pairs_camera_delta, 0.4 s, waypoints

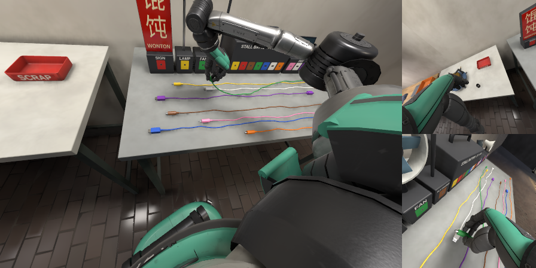R 41 -227 538, -26 47 85, 94 -8 33, 6, tips 14 35 124, 24 57 125, 5 56 125, -10 42 56, -22 42 51. L -386 -92 -61, -12 55 82, 55 73 -41, 96, tips 15 12 123, 21 -106 124, 4 -106 125, -13 -107 122, -28 -104 102. Base. Head -34 46. Camera 385, 12 -55 -82

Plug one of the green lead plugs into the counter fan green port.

R: position x=-9 y=-1 z=+26 rotation rx=-2.7 ry=+6.3 rz=+10.8 grip=-6 thumb thumb_x=+2 thumb_y=+19 thumb_z=-7 index index_x=-2 index_y=-10 index_z=-4 middle middle_x=+0 middle_y=-8 middle_z=-4 ring ring_x=+0 ring_y=+0 ring_z=+0 little little_x=+0 little_y=+0 little_z=+0 | L: position x=+0 y=+0 z=+0 | base forward=+0 left=+0 turn_left=+0.0
